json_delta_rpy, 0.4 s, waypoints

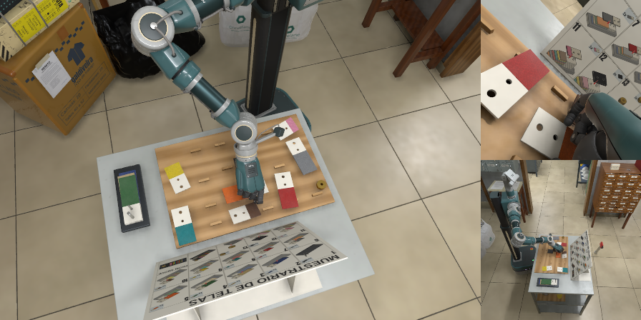R 434 -433 11, -2 -11 -99, 97 -24 0, 28, tips 16 17 107, 16 77 108, 6 44 74, -10 40 66, -22 39 59. Base. Camera 694 -664 946, -35 25 -90, 53 85 3

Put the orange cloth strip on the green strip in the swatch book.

{"arm": {"position": {"x": 0.3, "y": -0.1, "z": 6.4}, "grip": 0.13, "thumb": {"thumb_x": 0.0, "thumb_y": 5.6, "thumb_z": -0.8}, "index": {"index_x": -0.2, "index_y": -4.8, "index_z": -1.9}, "middle": {"middle_x": 0.0, "middle_y": 0.0, "middle_z": -3.0}, "ring": {"ring_x": 0.0, "ring_y": 0.0, "ring_z": -3.0}, "little": {"little_x": 1.2, "little_y": 0.0, "little_z": -3.4}}, "base": {"forward": 0.1, "left": 0.1, "turn_left": 0.0}}
